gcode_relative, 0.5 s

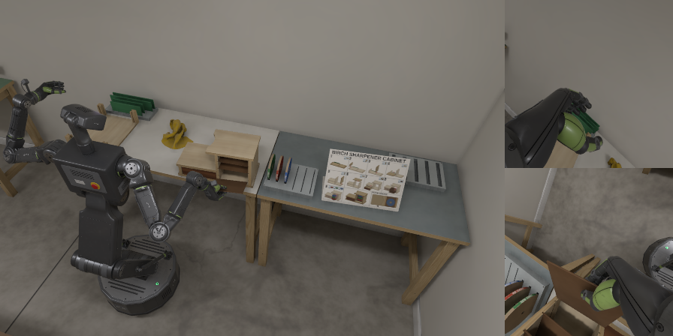R 198 -593 142, 83 -38 -42, -51 -21 -83, 0, tips 16 38 124, 22 51 126, 5 50 124, -12 47 121, -27 48 108. L 397 407 460, 67 -69 -26, -72 -70 -2, 60, tips 15 -10 124, 21 -85 126, 4 -84 126, -13 -85 122, -28 -87 109. Base. Camera -916 -1041 1528, 68 18 -71, 27 -96 1

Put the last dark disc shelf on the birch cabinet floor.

T1 G91 G1 X7.5 Y0.4 Z0.7 A0.0 B0.1 C-0.1 S0.0
T2 G91 G1 X0.1 Y-0.2 Z0.0 A0.0 B0.0 C0.0 S59.8
